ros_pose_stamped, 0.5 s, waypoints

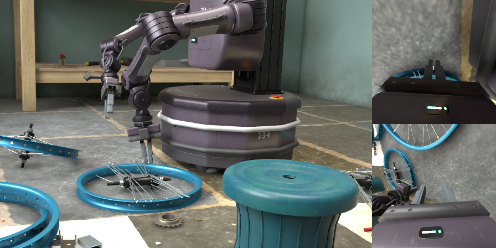R 404 -200 163, 16 52 -84, -3 -85 -53, 42. L 327 40 34, -11 17 -98, -92 34 17, 7. Camera 858 1514 456, -41 -90 -18, -91 41 4
right_pose: {position: {x: 0.4036, y: -0.1999, z: 0.1628}, orientation: {x: -0.958, y: 0.038, z: -0.073, w: 0.273}}
right_gripper: {position: 0.0424}
left_pose: {position: {x: 0.3270, y: 0.0405, z: 0.0340}, orientation: {x: -0.564, y: 0.820, z: 0.104, w: 0.002}}
left_gripper: {position: 0.0065}

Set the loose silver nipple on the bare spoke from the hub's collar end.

right_pose: {position: {x: 0.4036, y: -0.1999, z: 0.1626}, orientation: {x: -0.959, y: 0.038, z: -0.073, w: 0.273}}
left_pose: {position: {x: 0.3267, y: 0.0467, z: 0.0245}, orientation: {x: -0.566, y: 0.820, z: 0.087, w: 0.014}}
left_gripper: {position: 0.0043}
